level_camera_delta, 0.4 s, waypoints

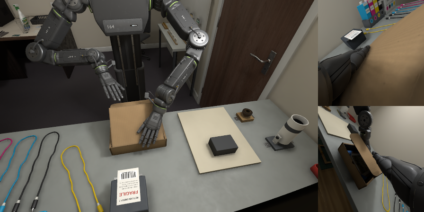R -222 504 614, 7 97 -22, 60 -22 -77, 22, tips 46 87 63, 22 118 85, 4 126 89, -14 122 81, -34 103 71. L -54 603 472, -27 96 11, 26 -4 96, 25, tips 47 -87 63, 23 -121 80, 4 -128 85, -15 -122 82, -34 -103 71. Base. Camera 650, 0 68 73, 100 0 0

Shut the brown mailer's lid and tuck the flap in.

R543508523507504494501t499500500i500503496m500503496r500501499l500500500 L501503502501500499498t501501501i498506506m500500500r500500500l500500500 B500500500
